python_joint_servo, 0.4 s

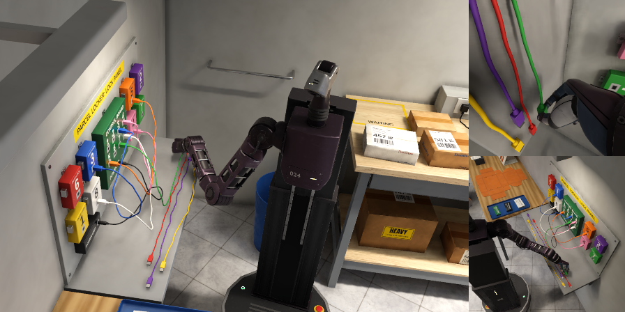R joints 12 21 132 103 -16 -56 -82, -198 -552 889, -78 1 -63, 13 -98 -18, 1, tips 13 30 104, 13 51 105, 6 37 57, -8 34 51, -17 33 46. Torso joints 741. Base. Camera 1429 54 2152, -79 -18 -59, -28 96 8
arm.servo_j([0.216, 0.364, 2.312, 1.793, -0.287, -0.979, -1.433])
arm.gripper.move(0.001)
arm.move_thumb(0.013, 0.030, 0.104)
arm.move_index(0.013, 0.051, 0.105)
arm.move_middle(0.006, 0.037, 0.057)
arm.move_ring(-0.008, 0.034, 0.051)
arm.move_little(-0.017, 0.033, 0.046)
torso.move(0.741)
base.move(0.000, 0.000, 0.000)

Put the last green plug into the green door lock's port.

arm.servo_j([0.016, 0.342, 2.320, 1.835, -0.163, -1.087, -1.577])
arm.gripper.move(0.000)
arm.move_thumb(0.015, 0.040, 0.101)
arm.move_index(0.014, 0.040, 0.102)
arm.move_middle(0.006, 0.037, 0.054)
arm.move_ring(-0.008, 0.034, 0.049)
arm.move_little(-0.017, 0.033, 0.044)
